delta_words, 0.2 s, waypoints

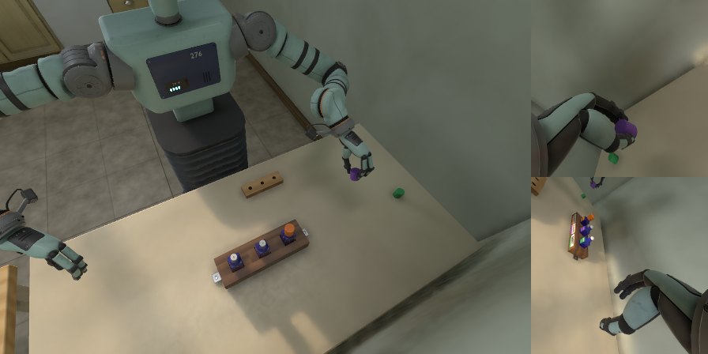R -387 516 118, 14 92 -36, 94 -24 -26, 45, tips 13 10 105, 21 67 105, 5 68 105. L 253 558 385, 17 94 -31, -68 34 65, 19, tips 13 -23 104, 20 -53 105, 6 -54 104. Base. Camera 724, 1 83 55, 100 -1 0

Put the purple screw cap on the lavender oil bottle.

R left 1 near 1 tipaway 0 close 1t499500500i500500501m500500500 L left 52 up 3 near 37 tipnear 3 ccw 9 tipleft 3 close 14t501483495i499508497m500507497 B501499500
